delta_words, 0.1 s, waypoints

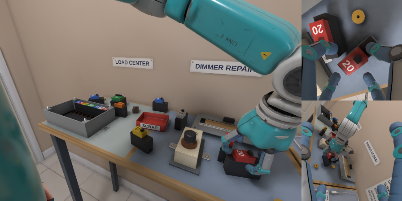R 400 -16 -51, -64 7 76, 76 -4 65, 126, tips 0 -73 123, 72 0 123, 0 72 123, -72 0 123. L 224 229 243, 6 94 33, 98 0 -19, 57, tips 0 35 123, 35 0 123, 0 -35 123, -35 0 123. Base. Head 48 22. Camera 1151, 0 37 93, 100 0 0

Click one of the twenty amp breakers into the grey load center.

R right 0 tipaway 0 L right 1 down 10 away 1 tipaway 0 open 1t500500500i500500500m500500500r500500500 B499500500 E499500
